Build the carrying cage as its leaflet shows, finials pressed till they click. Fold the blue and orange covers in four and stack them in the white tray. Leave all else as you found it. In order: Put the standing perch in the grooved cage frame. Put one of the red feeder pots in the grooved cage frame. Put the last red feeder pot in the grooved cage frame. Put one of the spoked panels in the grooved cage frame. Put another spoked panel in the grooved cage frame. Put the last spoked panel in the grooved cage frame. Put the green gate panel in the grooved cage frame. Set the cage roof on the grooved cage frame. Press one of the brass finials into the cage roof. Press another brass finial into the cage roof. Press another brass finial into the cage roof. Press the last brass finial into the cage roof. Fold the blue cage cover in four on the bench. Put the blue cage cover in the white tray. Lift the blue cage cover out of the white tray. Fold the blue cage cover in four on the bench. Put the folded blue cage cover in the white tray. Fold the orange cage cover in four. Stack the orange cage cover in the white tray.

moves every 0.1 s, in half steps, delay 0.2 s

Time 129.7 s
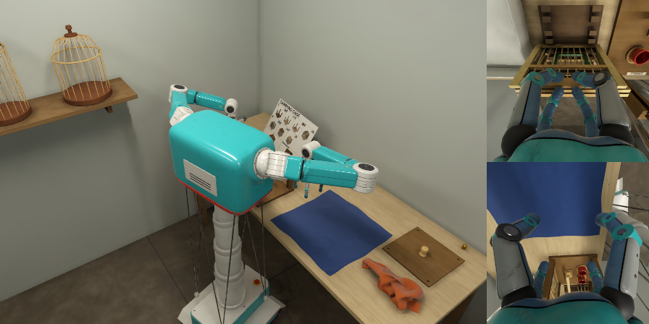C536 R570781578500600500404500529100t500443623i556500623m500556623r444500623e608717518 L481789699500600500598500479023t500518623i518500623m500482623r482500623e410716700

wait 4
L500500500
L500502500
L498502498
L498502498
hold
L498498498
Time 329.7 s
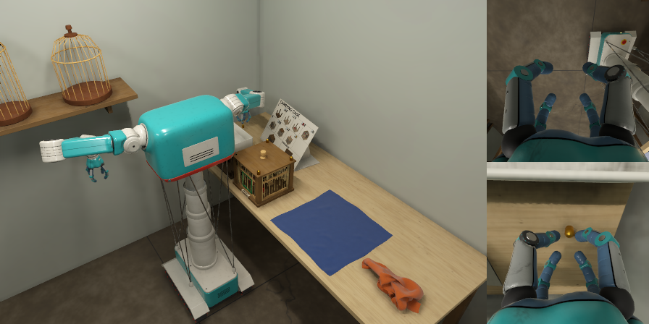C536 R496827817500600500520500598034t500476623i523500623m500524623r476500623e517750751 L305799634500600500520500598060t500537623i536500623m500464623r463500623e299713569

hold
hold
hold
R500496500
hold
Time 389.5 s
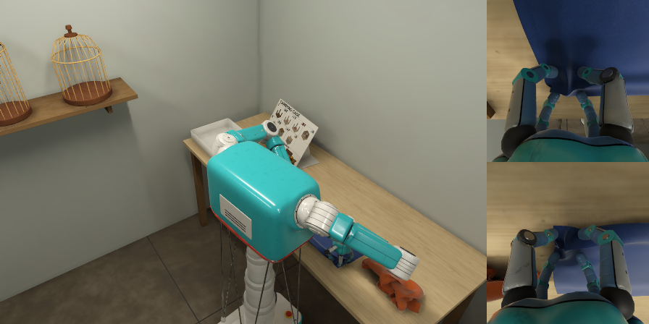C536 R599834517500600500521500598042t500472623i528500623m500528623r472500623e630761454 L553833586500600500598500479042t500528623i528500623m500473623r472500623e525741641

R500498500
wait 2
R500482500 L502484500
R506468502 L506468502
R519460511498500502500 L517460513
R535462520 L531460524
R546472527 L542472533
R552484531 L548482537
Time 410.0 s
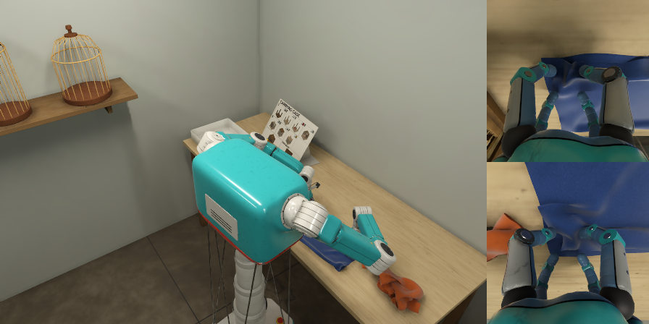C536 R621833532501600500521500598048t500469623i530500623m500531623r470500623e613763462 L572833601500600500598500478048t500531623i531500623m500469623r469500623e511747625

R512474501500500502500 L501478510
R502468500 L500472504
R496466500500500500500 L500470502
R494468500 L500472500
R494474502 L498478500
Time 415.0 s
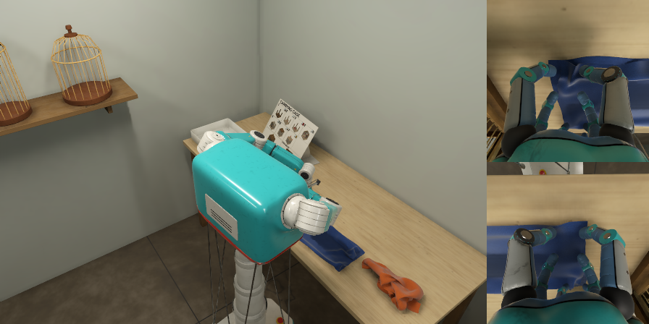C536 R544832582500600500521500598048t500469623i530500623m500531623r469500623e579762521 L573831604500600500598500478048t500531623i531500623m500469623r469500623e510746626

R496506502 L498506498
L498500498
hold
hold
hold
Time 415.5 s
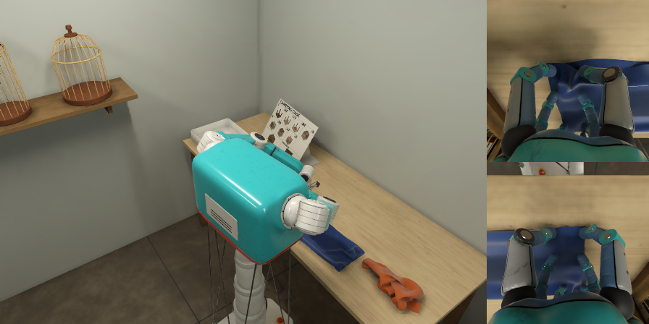C536 R543834583501600500520500598048t500469623i530500623m500531623r469500623e578761522 L573834604500600500598500478048t500531623i531500623m500469623r469500623e511748625

R500502498 L500500500
R500508498 L500506500
R498510500 L498510498
R498510500 L498512498
R498508498 L498510500
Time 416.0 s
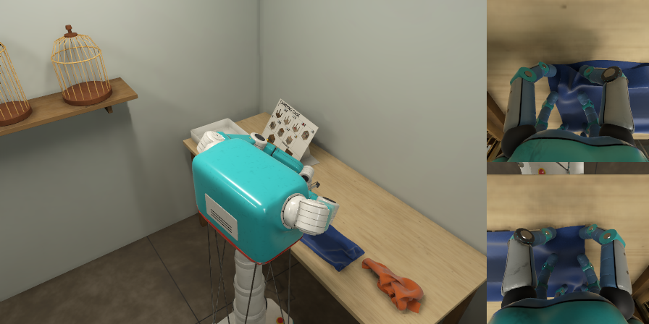C536 R543836583501600500520500598048t500469623i530500623m500531623r469500623e577761522 L573835604500600500598500478048t500531623i531500623m500469623r469500623e511748624

L498508500500498500500
Ri502500501 L498506500
L498504500t500501501
Lm500500501
R500502498
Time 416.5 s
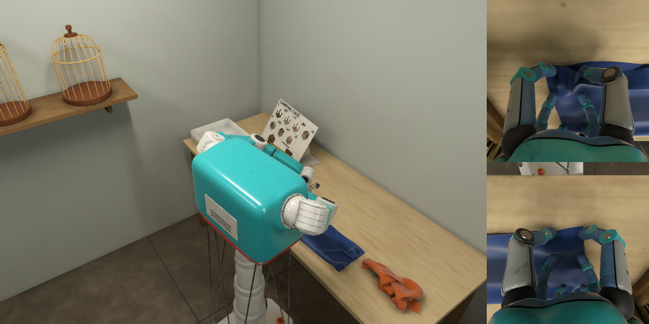C536 R543836583501600500520499598048t500469623i529500622m500531623r469500623e577762522 L573836604500600500598500479048t500530623i531500623m500469623r470500623e511749624

Ri503500501 L498502500r499500501
Rm500500501
hold
Ri503500502
Ri504500502
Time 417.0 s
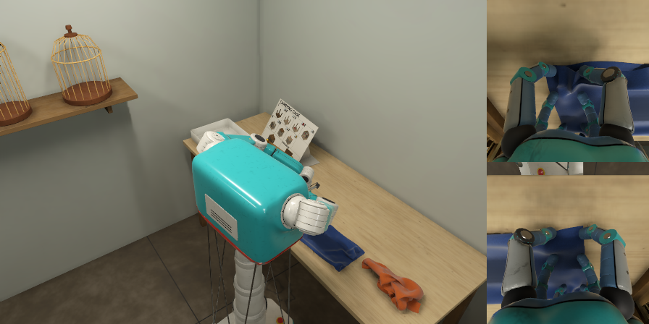C536 R543836583501600500520499598048t500469623i530500623m500531623r469500623e577762522 L573836604500600500598500479047t500530623i531500623m500469623r469500623e511749624

Rm500501501 Lt500502500
Rt500501500i501500501m500499500r501500500 Lt500499500i498500500m500502500r502500500
R502502498t500505500i496500500m500495500r505500500 Lt500495500i495500500m500505500r505500500
R504502498i495500500 L498504498
Rt500505500m500495500r505500500 L496504496t500495500i495500500m500505500r505500500
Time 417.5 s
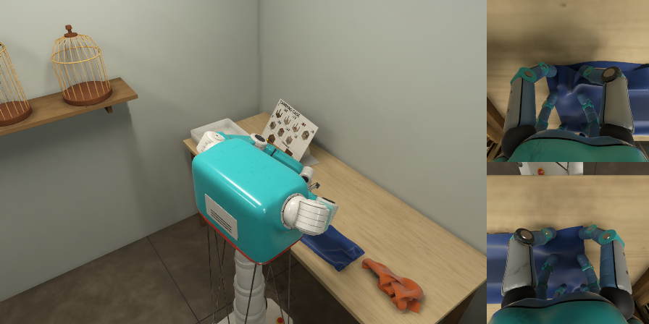C536 R543836583500600500520499598046t500471623i529500623m500530623r470500623e577762522 L573836603500600500598500479045t500529623i529500623m500470623r471500623e511749624

R506502498t500505500i495500500m500494500r505500500 L496502496t500495500i495500500m500505500r506500500
R506502496t500505500i495500500r505500500 L496502496t500495500i495500500m500505500r506500500
R506504496t500505500m500495500r505500500 L496504498t500495500i495500500m500505500r506500500
R504504496t500505500i496500500m500494500r506500500 L496504498t500495500i495500500m500505500r506500500
R506502496t500505500i496500500r506500500 L496504498t500495500i495500500m500505500r506500499
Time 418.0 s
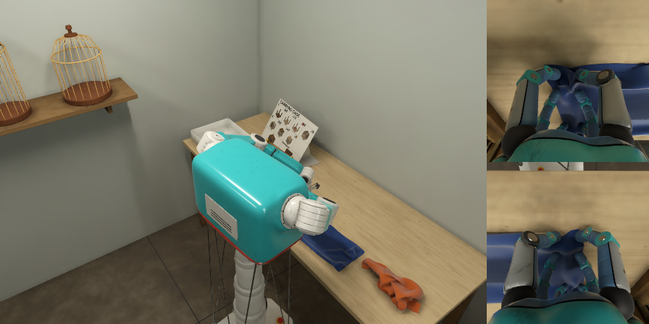C536 R544836583501600501520499598033t500478623i522500623m500525623r476500624e578762521 L573835602500600500598500479032t500522623i522500623m500476623r476500624e511749624

R506502496t500505500i496500500m500494500r506500499 L496504498t500495500i495500500m500505500r507500499
R506504496t500505500i496500500m500494500r507500499 L496504498t500495500i495500500m500505500r507500499
Rt500506499i496500500m500494499r507500499 L496504498t500495500i495500500m500505500
R504504496t500506499i495500500m500494499 L496504496t500495500i494500500m500506500r506500500
R506502496t500507499m500499499r507500499 L496504496t500495500i493500499m500506500r506500500
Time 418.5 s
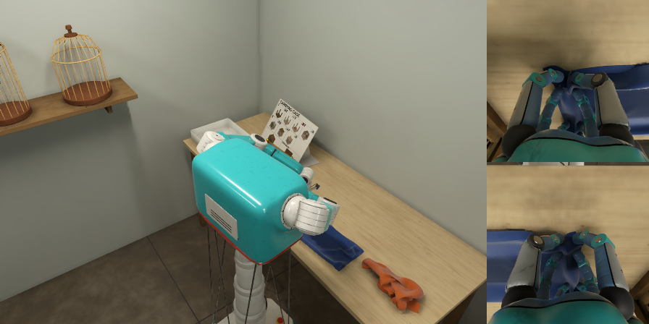C536 R545836583501600501520499598023t500484624i517500623m500520624r481500624e578762521 L572835601500600500598500479020t500514623i516500624m500481624r483500623e511749624

R506502496i495500500r507500499 L496504494t500495500i492500499m500506500r506500500
R506504496t500507499i495500500r507500499 L496504494t500495500i497500498m500507499r507500499
R506504496t500507499i495500500r508500499 Lt500500499m500508499r508500499
R504502498t500506499i495500500r502500499 L496504496m500508499r508500499
Rt500507499i494500500 L496504498500500500500m500508499r503500499
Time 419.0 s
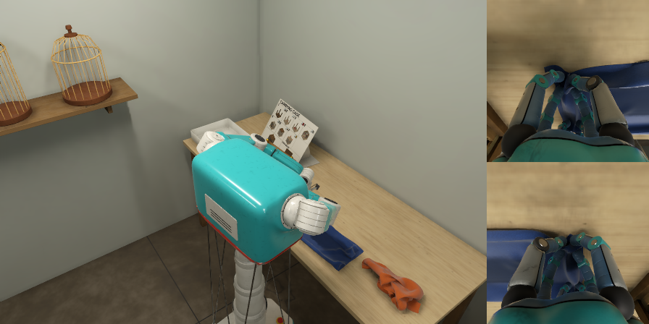C536 R547836582501600500520500598016t500490624i513500624m500519623r485500624e579762521 L572835600500600500598500479011t500510624i515500624m500486624r487500625e511749624

R502504498t500507499i493500499 Lt500497499i495500498m500506497r506500497
Rt500507499i498500499r502500499 Lt500488494i483500491m500518489r519500489
Rt500507499 Lt500480488i472500482m500528479r529500479
Rt500508496i489500495m500491497r512500495 Lt500478485i469500477m500532475r533500474
Rt500516489i476500486m500479490r524500487 Lt500480486m500531476r532500475
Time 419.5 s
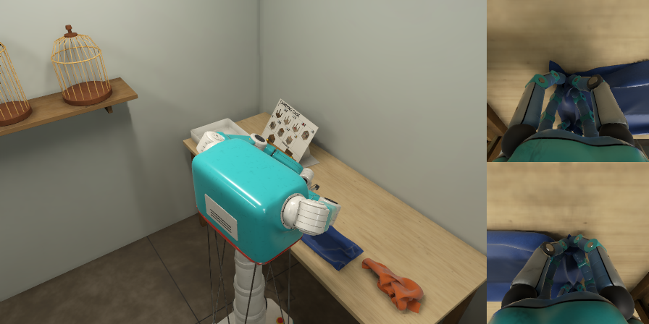C536 R547836582500600500520500598011t500496625i511500624m500520623r484500624e579761521 L572835600500600500598500479006t500509622i511500622m500489623r490500624e511749624

Rt500522482i467500476m500469481r533500477 Li473500479
Rt500523481i468500474m500469479r533500475
Rt500523482i469500475m500471480r532500476
Rm500473482
R500500498t500523483 L498500502
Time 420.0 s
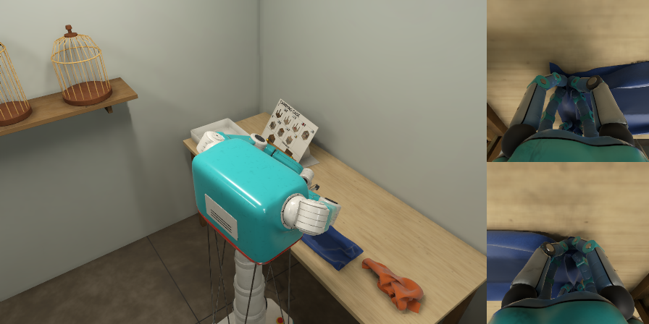C536 R547836582501600500520500598004t500497623i506500623m500514621r487500623e579761521 L572835600500600500598500479005t500508622i510500622m500489623r490500623e511749624

R498490498 L498490502
R498478498500502502500 L498478502i474500480
R498464500 L500464502500500500500
R496456500 L500454502
R494452502 L498450504
R494452504 L498452504
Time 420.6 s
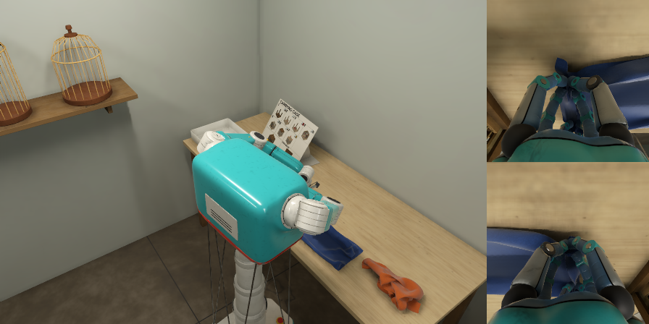C536 R547828582500600500521500598004t500497623i506500623m500514621r487500623e582760521 L571828600500600500598500479005t500508622i509500621m500490623r490500623e510745627

R494452506 L496452506
R494454504 L496454506
R496460504 L498458506
R496468504 L498466504
R496474502 L498474504
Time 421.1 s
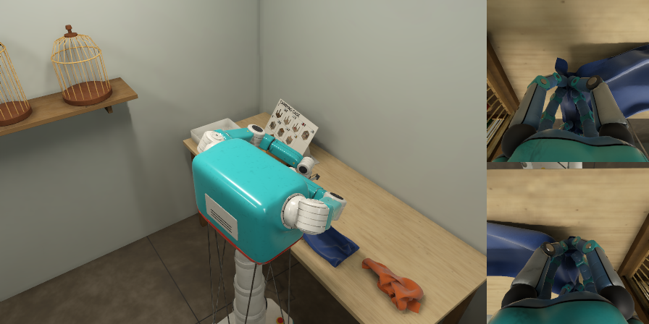C536 R546817584500600500521500598004t500497623i506500623m500514621r487500623e584756523 L571817602500600500598500479005t500508622i509500621m500490623r490500623e508739631

R494480502 L498480504
R496490500
hold
hold
hold
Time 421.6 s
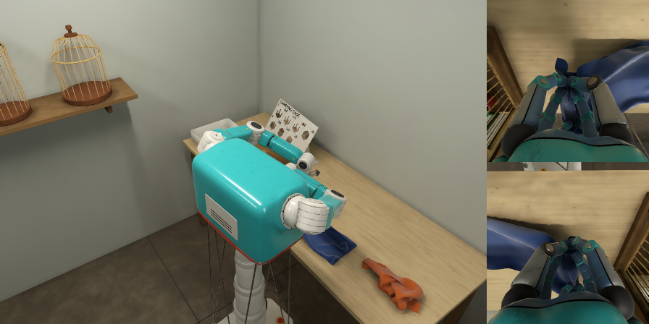C536 R546814585500600500521500598004t500497623i506500623m500514621r487500623e585754524 L570814602500600500598500479005t500508622i509500621m500490623r490500623e508737633

Re506488506
Re513470513
Re515458517
R498496500e513456519
R498492500e509460517 L498494502
R496484504e501474514 L496484506
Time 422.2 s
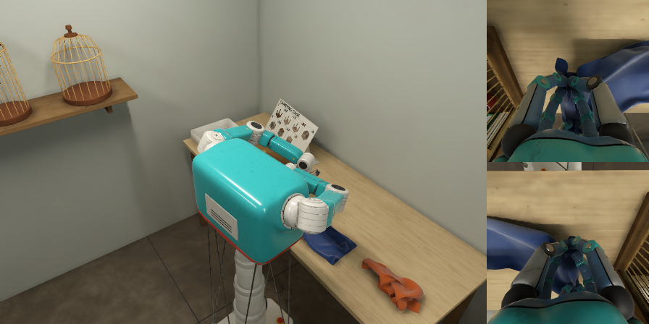C536 R546814585500600500521500598004t500497623i506500623m500514621r487500623e587746527 L570814602500600500598500479005t500508622i509500621m500490623r490500623e508737633

R491474509e493482514 L493474510
R487466515 L489464515
R487458519 L487456519
R485454519 L487454519
R485454519 L487454519
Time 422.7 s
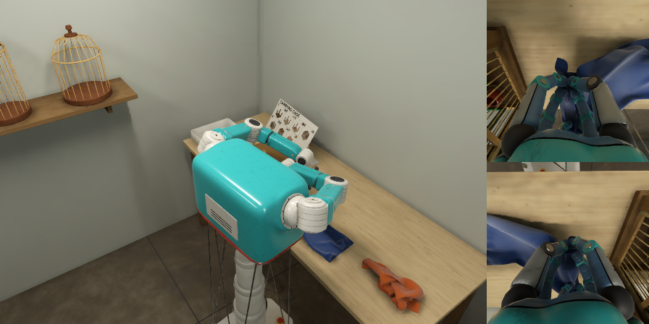C536 R544808588500600500521500598004t500497623i506500623m500514621r487500623e586740531 L568807605500600500598500479005t500508622i509500621m500490623r490500623e505732636

R487456519 L487454519
R487460515 L487452517500502498500
R492476507 L487452515
R498490502 L491458511500500500500
L496476506
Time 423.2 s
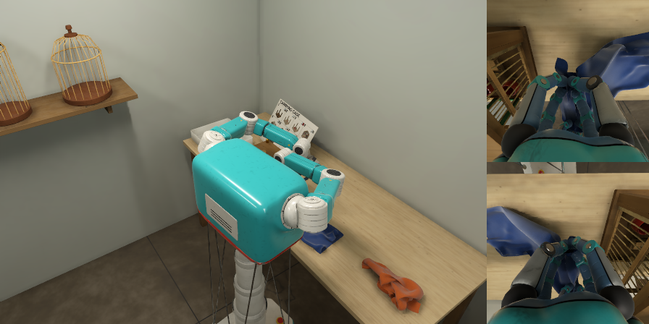C536 R541798592500600500521500598004t500497623i506500623m500514621r487500623e583735534 L565795610501600500598499478005t500508622i509500621m500490623r490500623e500725641

hold
hold
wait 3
B500500497
B500500485
B500500467
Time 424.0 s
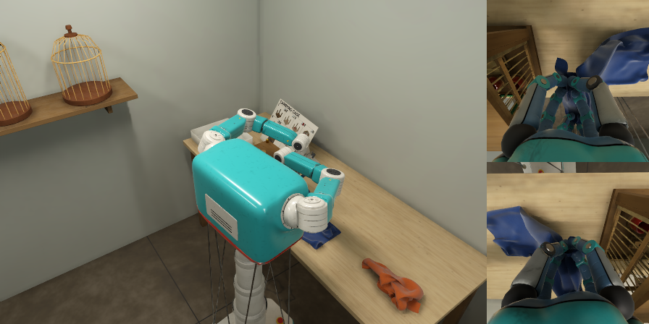C536 R541798592500600500521500598004t500497623i506500623m500514621r487500623e583735534 L564793611500600500598500478005t500508622i509500621m500490623r490500623e499724642

L502496498 B500499450
R500498496500502500500 B500498442
L504498498 B500496440
B500494447
L500498500 B500492461
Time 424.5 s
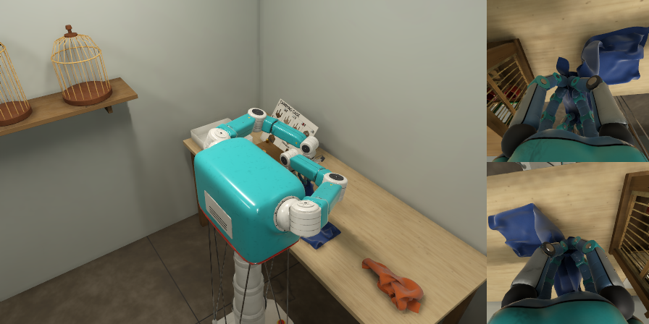C536 R552798587500600500536500593004t500497623i506500623m500514621r487500623e585735521 L577792602500600500593500464005t500508622i509500621m500490623r490500623e520724641

B500490480
hold
R494496502 L496496502
R494496500
hold
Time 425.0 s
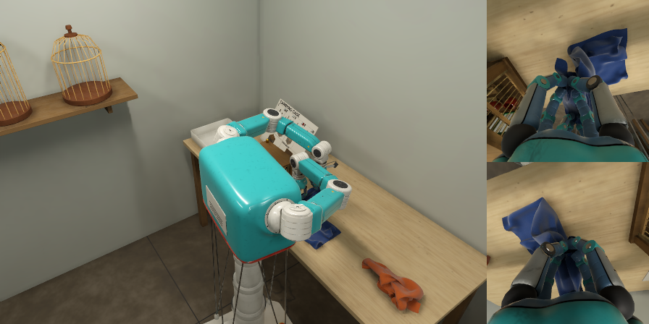C536 R558798583500600500545500589003t500497623i506500623m500514621r487500623e584735516 L585793595500600500590500455005t500508622i509500621m500490623r490500623e529724640

hold
hold
L498498500
hold
hold
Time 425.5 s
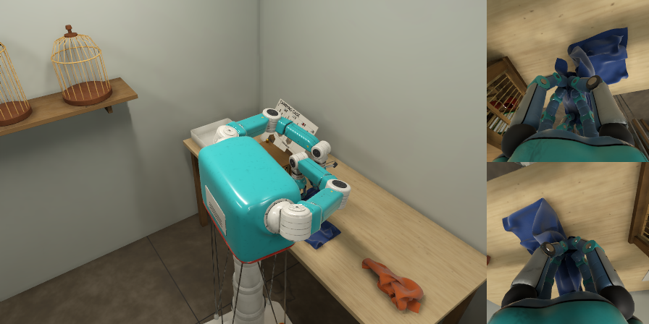C536 R558798583500600500545500589003t500497623i506500623m500514621r487500623e584735516 L585793595500600500590500455005t500508622i509500621m500490623r490500623e529724640

Rm500475483 B500500500
R498496500502500500500 L496496502
R494494502504498502500 L490494503502498500500
R492492503508498504500 L487494509506496502500
R490488505510496507500 L485492513508496504500
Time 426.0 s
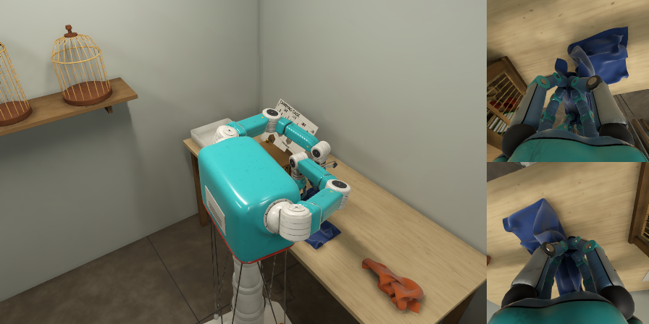C536 R557797582500600501545499590004t500497623i506500623m500514621r487500623e584735515 L584792595500600500590500455005t500508622i509500621m500490623r490500623e528723641

R488486505512496507500 L481490515508494504500
R486486507514496507500 L477490517506492504500
R486488507514496507500 L477490517508494504500
R488488505514494507500 L479490517508494504500
R488486505514494507500 L481490517508494504500
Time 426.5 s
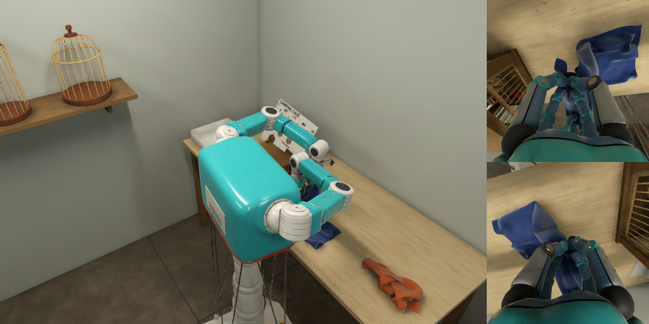C536 R554795585493599512541492591004t500497623i506500623m500514621r487500623e587736512 L579791600496600507592506461005t500508622i509500621m500490623r490500623e527721643

R488486507514496507500 L479490517508494504500
R488488507514496507500 L477492515508494503500
R488488505514494507500 L479492515508494503500
R488486505512494507500 L481494515508494504500
R488486507511496509500 L483496515508494504500
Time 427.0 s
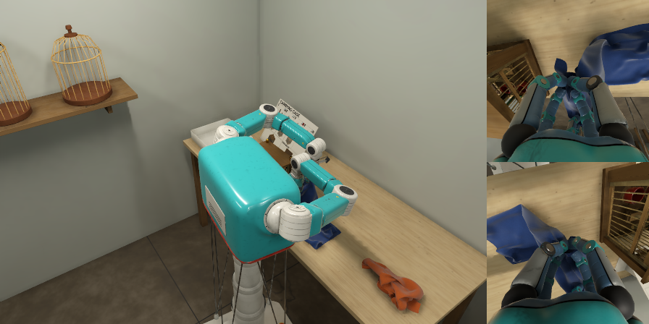C536 R551792587487596523538484591004t500497623i506500623m500514621r487500623e590738509 L574789604492599513593511466005t500508622i509500621m500490623r490500623e525719645

R488488507513496509500 L483500513508494504500
R486492507514496507500 L483502513508494504500
R485496509514494505500 L483502513510494503500
R483500511514494505500 L483504513510494503500
R483502513514494505500 L483504511508494503500
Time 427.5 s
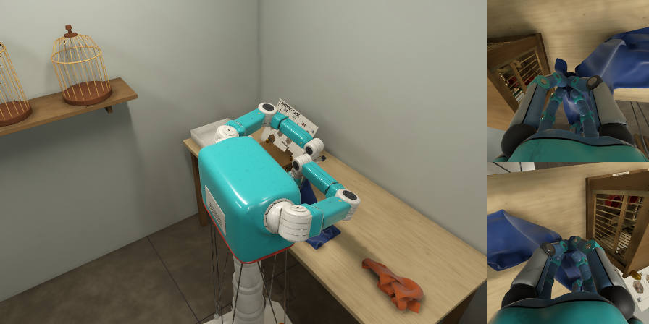C536 R548790589479592533535476590004t500497623i506500623m500514621r487500623e591741506 L570790608487597519595518473005t500508622i509500621m500490623r490500623e524719645

R483504513514494505500 L483502511508494504500
R483504511514494505500 L485504513508494504500
R481504511514494505500 L485506513508494503500
R483504513514494505500 L485510513510496503500
R481506513514494505500 L485516511510496505500
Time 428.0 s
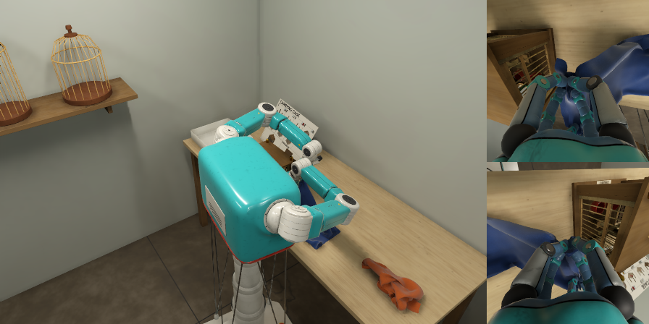C536 R544791593473586543532466588004t500497623i506500623m500514621r487500623e590746505 L566791612483595526595522480005t500508622i509500621m500490623r490500623e523719646

R483510513514496505500 L489522509508498504500
R483520513512496505500 L494524508506500502500
R485530515510496503500 L496526506504500502500
R487536513508498503500 L494526506504500502500
R491536509 L494524506506500502500
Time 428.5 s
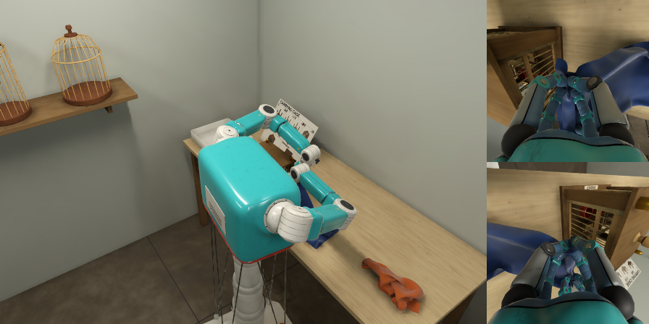C536 R540795597467579551529457585003t500497623i506500623m500514621r487500623e587752504 L563797615480593532595527483005t500508622i509500621m500490623r490500623e524722645

R494534506502500502500 L496522504506500502500
R496526506 L496518504504500502500
R496520504502500500500e494504502 L496512504
R496512504502500500500 L498506502
hold
